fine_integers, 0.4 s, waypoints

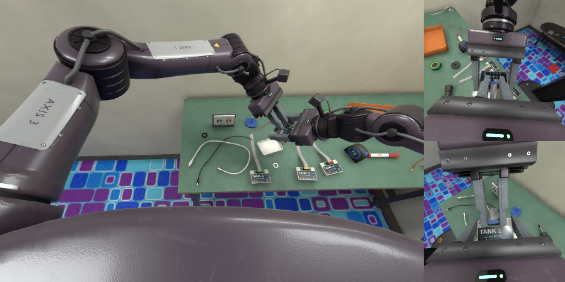R 457 -218 1020, 42 59 -69, 84 -54 5, 74. L 456 -218 1050, -40 -64 -65, -83 56 -4, 21. Base. Camera 122 -2 1513, 49 1 -87, 2 -100 0
45687,-21822,101987,-22785,-12741,-10139,7402,45578,-21759,105032,10799,-20836,5500,2089,0,0,0

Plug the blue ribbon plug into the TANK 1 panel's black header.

45701,-21775,102162,-22756,-12751,-10175,6443,45574,-21559,104032,10834,-20860,5492,32,-74,-50,-2
